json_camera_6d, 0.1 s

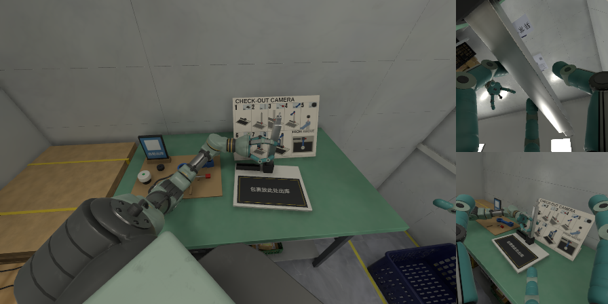R 466 64 306, -70 -53 47, 64 -19 74, 142, tips 0 -82 147, 71 41 147, -71 41 147. L 179 -19 692, 99 5 -9, 10 -66 74, 61, tips 0 37 147, 34 -20 146, -34 -19 147. Base. Head 41 41. Camera 598, 0 -75 -66
{"right": {"position": [0.466, 0.064, 0.306], "rotation": [0.305, -0.826, -0.473, 0.643, -0.188, 0.743], "gripper": 0.142, "thumb": [0.000, -0.082, 0.147], "index": [0.071, 0.041, 0.147], "middle": [-0.071, 0.041, 0.147]}, "left": {"position": [0.179, -0.019, 0.692], "rotation": [0.022, 0.749, 0.663, 0.100, -0.661, 0.744], "gripper": 0.061, "thumb": [0.000, 0.037, 0.147], "index": [0.034, -0.020, 0.146], "middle": [-0.034, -0.019, 0.147]}, "base": [0.000, 0.000, 0.000], "head": [0.712, 0.719]}

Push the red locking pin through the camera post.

{"right": {"position": [0.466, 0.064, 0.306], "rotation": [0.305, -0.827, -0.473, 0.643, -0.188, 0.743], "gripper": 0.142, "thumb": [0.000, -0.082, 0.147], "index": [0.071, 0.041, 0.147], "middle": [-0.071, 0.041, 0.147]}, "left": {"position": [0.177, -0.018, 0.692], "rotation": [0.022, 0.748, 0.663, 0.100, -0.661, 0.743], "gripper": 0.060, "thumb": [0.000, 0.038, 0.147], "index": [0.033, -0.019, 0.146], "middle": [-0.033, -0.019, 0.147]}, "base": [0.000, 0.000, 0.000], "head": [0.710, 0.719]}
